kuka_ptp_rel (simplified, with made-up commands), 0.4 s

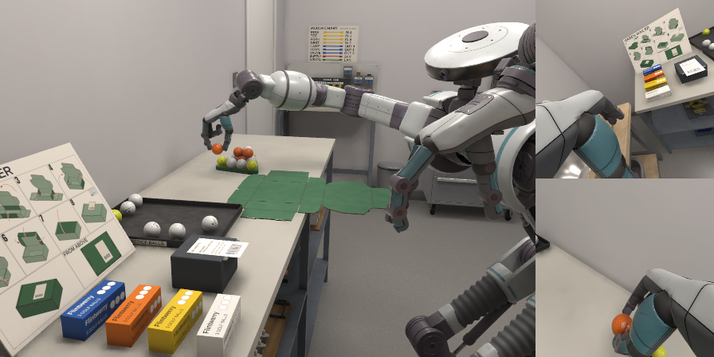R joints 148 81 -102 96 71 -69 40, 747 -629 132, 1 0 -100, 92 -39 1, 22, tips 21 27 153, 23 85 155, 9 55 78. L joints 35 80 46 121 87 -101 24, 518 521 277, 0 0 -100, -100 0 0, 119, tips 21 14 152, 30 -130 154, 6 -130 154. Torso joints 290. Base. Camera 862 1070 494, -17 -95 -28, -98 18 1

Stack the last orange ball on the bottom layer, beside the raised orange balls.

R: PTP_REL {A1 -1.25, A2 6.83, A3 3.05, A4 -0.45, A5 -2.04, A6 -1.78, A7 -1.27}
R: GRIP(6.9)
